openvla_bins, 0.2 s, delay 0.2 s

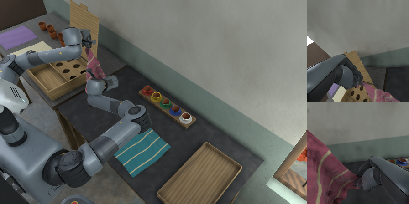R -255 -112 1436, -31 6 95, 90 -31 32, 0, tips 17 40 124, 24 51 125, 6 50 125, -13 48 121. L -335 -293 1309, -1 43 90, -1 90 -43, 0, tips 14 -41 124, 24 -47 124, 6 -48 125, -13 -47 121. Base. Camera 1945, 0 -68 -73

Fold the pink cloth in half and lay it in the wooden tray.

128 128 128 128 128 128 0 128 128 128 128 128 128 128 128 128 128 128 128 128 128 128 128 128 128 0 128 128 128 128 128 128 128 128 128 128 128 128 128 128 128
